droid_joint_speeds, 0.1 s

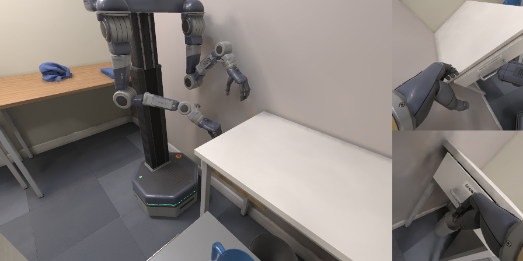R joints 2 -1 -43 79 -23 -26 27, 424 73 745, 26 15 -95, 82 48 30, 0, tips 15 41 124, 21 51 126, 4 49 125, -12 50 122, -28 52 110. L joints -2 4 5 127 1 -94 -2, 411 204 952, 0 0 -100, -100 0 0, 78, tips 15 0 124, 21 -93 125, 4 -93 125, -13 -94 122, -27 -95 107. Torso joints 628. Base. Camera 942 -556 1313, -62 57 -54, 67 74 1

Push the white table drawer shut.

[-0.02, 0.14, -0.01, -0.09, 0.07, -0.02, 0.03, 1.00, 0.000, 0.000, 0.000, 0.000, 0.000, 0.000, 0.000, 0.000, 0.000, 0.000, 0.000, 0.000, 0.000, 0.000, 0.000, 0.00, 0.00, 0.00, 0.00, 0.00, 0.00, 0.00, 0.19, 0.000, 0.000, 0.000, 0.000, 0.000, 0.000, 0.000, 0.000, 0.000, 0.000, 0.000, 0.000, 0.000, 0.000, 0.000, 0.000, 0.000, 0.000, 0.00]
